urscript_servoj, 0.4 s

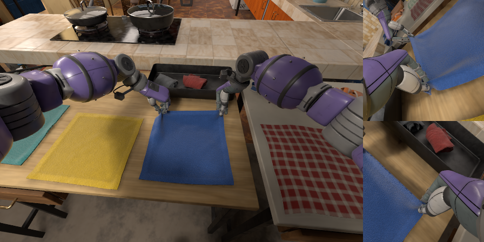R joints 94 29 -71 61 -107 71 -158, 614 -152 850, -40 9 -91, 91 19 -38, 0, tips 13 39 125, 18 52 126, 4 51 125, -13 47 122. L joints 104 24 -97 52 125 -54 -82, 625 83 849, 15 -1 -99, 1 100 -1, 0, tips 16 -41 125, 21 -56 126, 3 -49 126, -13 -47 122. Torso joints 426. Base. Head 0 49. Camera 167 0 1305, 66 0 -75, 0 -100 0
servoj([1.6445, 0.5057, -1.2349, 1.0603, -1.8745, 1.2329, -2.7655]) # right
rq_move(255) # right
set_thumb([0.013, 0.039, 0.125]) # right
set_index([0.018, 0.052, 0.126]) # right
set_middle([0.004, 0.051, 0.125]) # right
set_ring([-0.013, 0.047, 0.122]) # right
servoj([1.8237, 0.4269, -1.6926, 0.9106, 2.1828, -0.9359, -1.4279]) # left
rq_move(255) # left
set_thumb([0.016, -0.041, 0.125]) # left
set_index([0.021, -0.056, 0.126]) # left
set_middle([0.003, -0.049, 0.126]) # left
set_ring([-0.013, -0.047, 0.122]) # left
set_torso([0.426])
set_base([0.000, 0.000, 0.0000])
set_head([0.0014, 0.8496])

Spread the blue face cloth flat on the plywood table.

servoj([1.6494, 0.4117, -1.2366, 0.8599, -1.8675, 1.1895, -2.8563]) # right
set_thumb([0.018, 0.065, 0.114]) # right
set_index([0.020, 0.035, 0.119]) # right
set_middle([0.005, 0.045, 0.122]) # right
servoj([1.7735, 0.2970, -1.6485, 0.6441, 2.2029, -1.0104, -1.5563]) # left
set_thumb([0.017, -0.065, 0.115]) # left
set_index([0.020, -0.043, 0.120]) # left
set_middle([0.004, -0.041, 0.122]) # left
set_head([0.0024, 0.8491])
